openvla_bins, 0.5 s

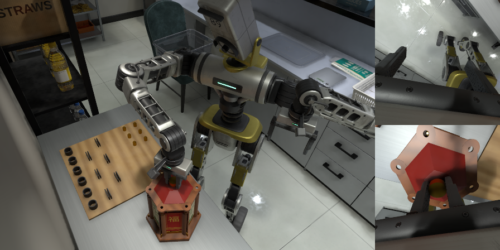R -47 190 905, -3 73 69, -89 -33 31, 29. L 331 61 902, -3 72 69, -88 -35 33, 110. Base. Camera 1010, 3 -72 -69

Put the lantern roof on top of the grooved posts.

127 140 139 128 128 128 44 128 128 128 128 128 128 255 128 128 128
